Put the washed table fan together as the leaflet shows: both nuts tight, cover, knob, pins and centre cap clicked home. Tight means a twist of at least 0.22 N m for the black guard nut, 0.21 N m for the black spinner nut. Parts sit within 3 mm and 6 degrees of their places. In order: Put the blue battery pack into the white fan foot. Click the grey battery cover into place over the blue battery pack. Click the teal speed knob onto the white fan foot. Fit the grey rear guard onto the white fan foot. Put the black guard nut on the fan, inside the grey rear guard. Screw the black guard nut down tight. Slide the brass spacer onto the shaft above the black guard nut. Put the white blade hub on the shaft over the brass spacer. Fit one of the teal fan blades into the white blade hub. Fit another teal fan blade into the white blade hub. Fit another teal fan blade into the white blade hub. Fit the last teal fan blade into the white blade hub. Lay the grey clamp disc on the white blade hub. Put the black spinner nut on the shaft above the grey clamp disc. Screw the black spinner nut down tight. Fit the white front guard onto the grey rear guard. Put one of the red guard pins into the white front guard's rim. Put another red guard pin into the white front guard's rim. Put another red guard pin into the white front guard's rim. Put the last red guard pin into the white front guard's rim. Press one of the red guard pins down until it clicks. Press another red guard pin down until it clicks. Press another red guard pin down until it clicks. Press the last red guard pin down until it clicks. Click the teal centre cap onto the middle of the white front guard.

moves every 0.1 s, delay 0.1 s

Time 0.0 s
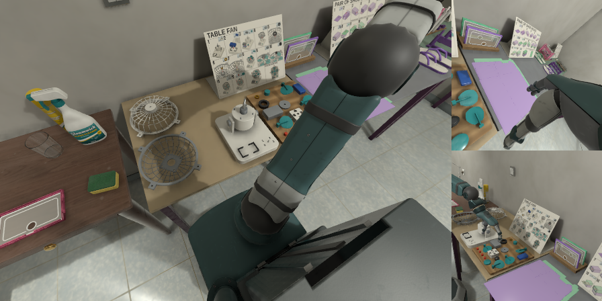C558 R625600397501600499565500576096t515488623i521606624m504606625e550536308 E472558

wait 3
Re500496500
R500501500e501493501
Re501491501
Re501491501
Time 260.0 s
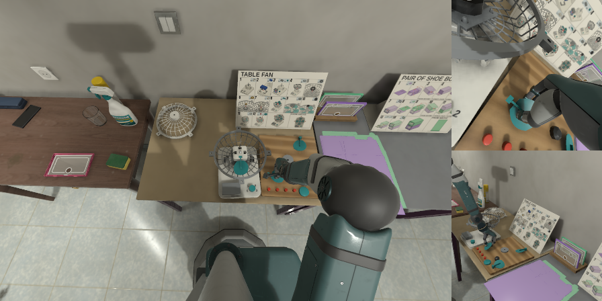C565 R560706315498598480521520596006t516532624i521556624m504550625e550569262 E590565

R500486500
R500491499
hold
R500499500
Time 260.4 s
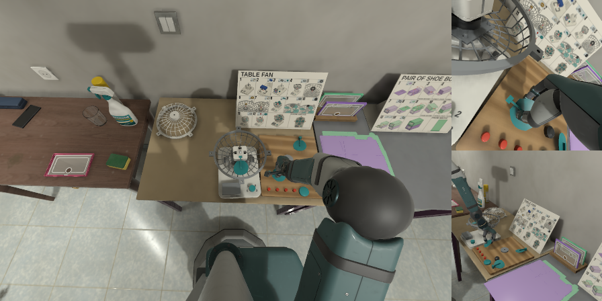C565 R560700315498598480521520596006t516532624i521556624m504550625e549564260 E590565

hold
hold
R501498502499497499500
R503495505498493497500
R506490509495486495500
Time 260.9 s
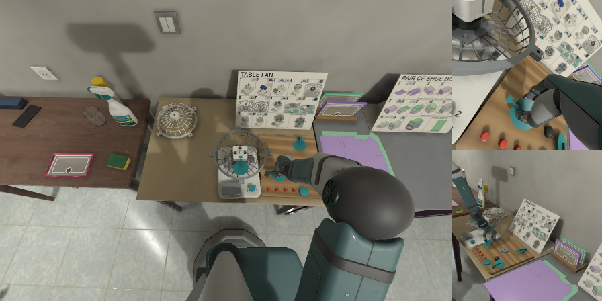C565 R561700315499598479519521596006t516532624i521556624m504550625e549564260 E590565

R508487513493480493500
R511483516492475491500
R512482517491472491500
R513481517490471492500
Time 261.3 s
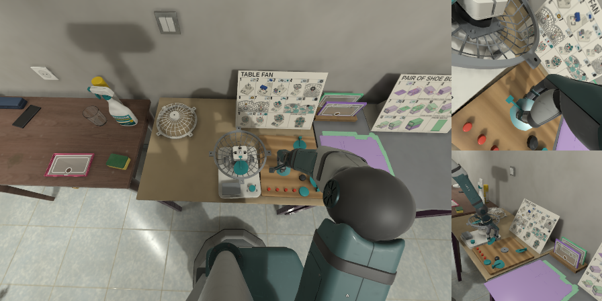C565 R565695320516595472495529596006t516532624i521556624m504550625e549563259 E590565

R513482517490471492500
R514482516491470493500
R515482516491470494500
R516481515492470494500
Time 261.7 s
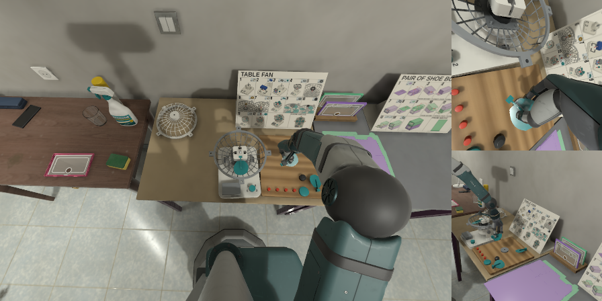C565 R571687327539588472460544581006t516532624i521556624m504550625e549565260 E590565

R516481515492470495500
R517481514491470496500
R518481514491470497500
R519481514492470498500
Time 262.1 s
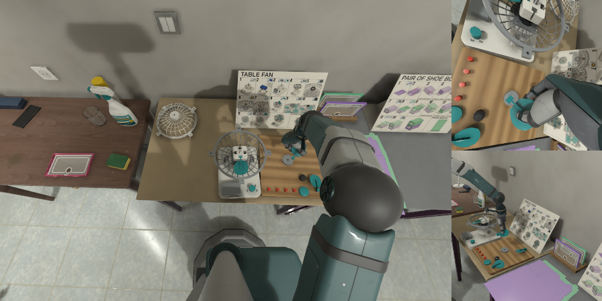C565 R579678334555581482434556550006t516532624i521556624m504550625e551569262 E590565

R519480514493470499500
R518481512493471499500
R516484511494474500500
R512489508496482500500t499511497i500496499m501495498
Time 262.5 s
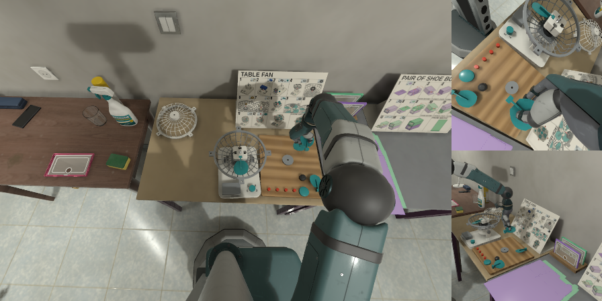C565 R586670341561579500422561511006t516532624i521556624m504550625e553574264 E590565

R508493505497489500500
R504496501
R501498500500499500500
hold
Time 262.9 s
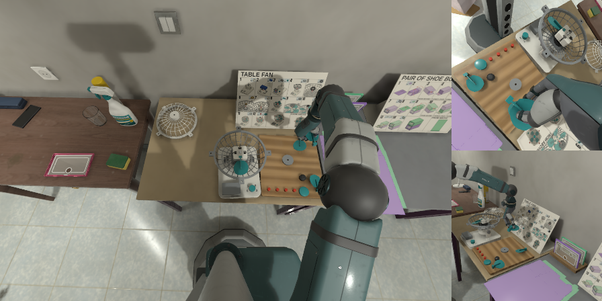C565 R590667343560579507421561492006t515532624i521556625m504550625e555578266 E590565

R500500500500500500500
hold
hold
B500500499
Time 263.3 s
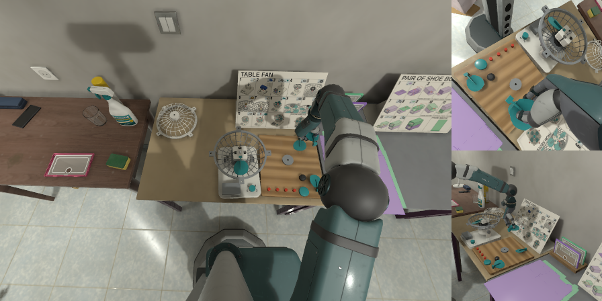C565 R590667343560579508421561492006t515532624i521556625m504550625e555578266 E590565

B500500491
B500500479
R501500499 B500500473
B500500481
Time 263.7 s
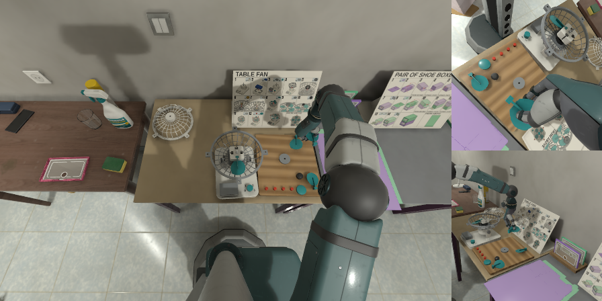C565 R590667343560579507421561493006t515532624i521556625m504550625e554578266 E590565

R499500500 B496500494
B488500501
B477500501
B466500500
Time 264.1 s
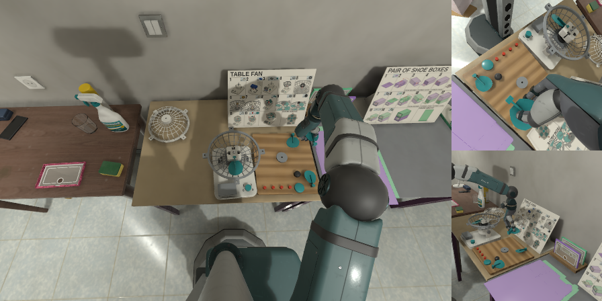C565 R590667343560580508421561493006t515532624i521556625m504550625e556578266 E590565

B456500500
B448500500
R499499500 B441500500
B436500499
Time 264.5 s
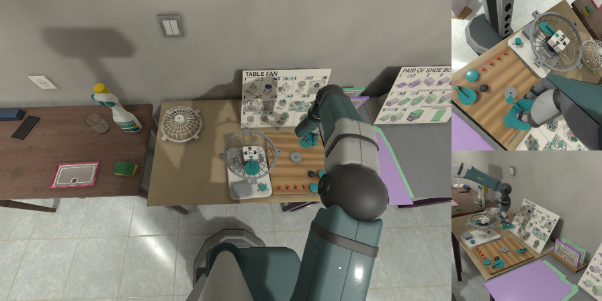C565 R590667343560579508421561493006t515532624i521556625m504550625e558578266 E590565

B433500499
B432500499
B432500500
B435500500
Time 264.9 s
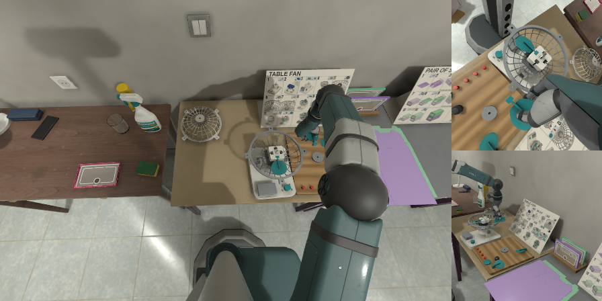C565 R590667344560579508421561493006t515532624i521556625m504550625e559578266 E590565

B440500500
B446500499
B454500499
B463500500
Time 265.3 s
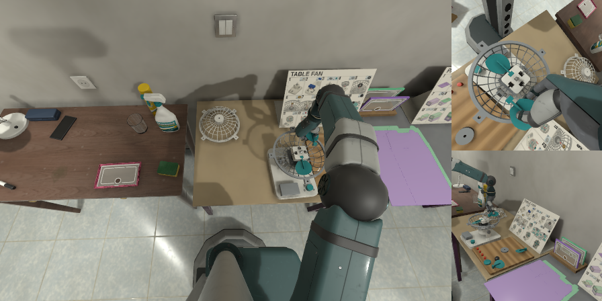C565 R590667344560579508421561493006t515532624i521556625m504550625e558578266 E590565

Rt501512497i500496499m500494497 B473500500
B485500500
hold
hold
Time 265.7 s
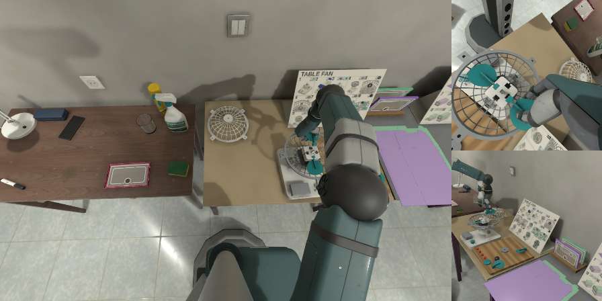C565 R591667344560579508421561493006t515532624i521556625m504550625e556578266 E590565

hold
hold
R499504500
R500509500
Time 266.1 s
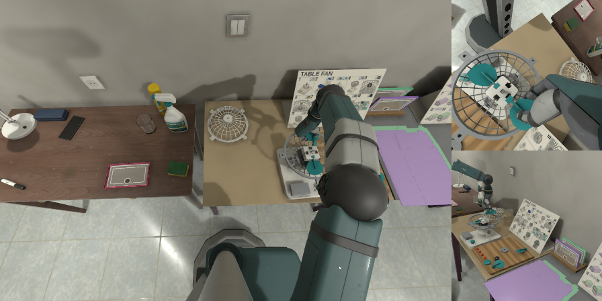C565 R590667344560579508421561493006t516532624i521556625m504550625e555578266 E590565

R499512500
R499510500
R499506500
hold
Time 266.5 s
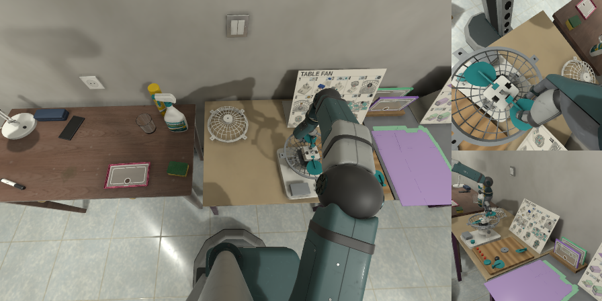C565 R590671344560579507421561493006t516532624i521556625m504550625e555580266 E590565

hold
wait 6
R500501499499499500500
R501502499499498500500
R501503499
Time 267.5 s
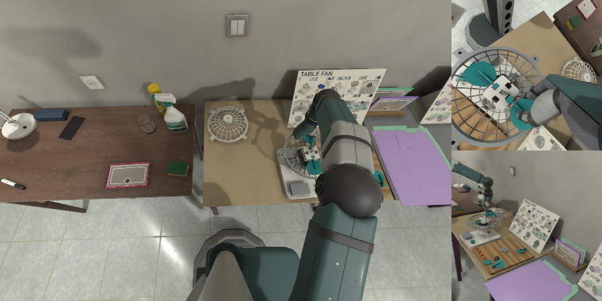C565 R590672344560580508421560491006t516532624i521556625m504550625e555581267 E590565

R500503500
R500503500
R500502500
R499501499
